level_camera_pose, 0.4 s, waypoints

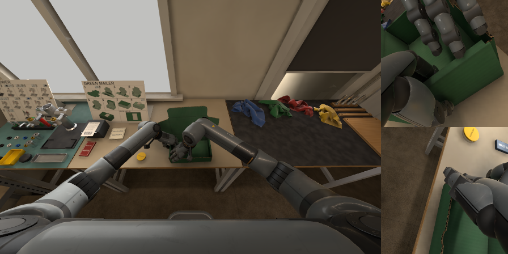R -10 641 286, 39 91 -11, -87 40 29, 32, tips 58 103 74, 33 144 96, 6 158 95, -22 144 97. L -126 719 392, -1 100 0, -100 -1 -5, 4, tips 17 -44 120, 25 -64 124, 6 -65 124, -14 -66 120. Base. Head 0 52. Camera 1548, 0 79 62, 100 0 0
R497660321539591489413540529032t500500500i500500500m500500500r500500500 L469680348499600500400499495004t500500500i500500500m500500500r500500500 B500500500 E500500

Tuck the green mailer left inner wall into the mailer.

R500663322543589486416545529017i500501499m500488514r500499500 L469680348499600499400499495010t500503500i500497500m500497500r500497500
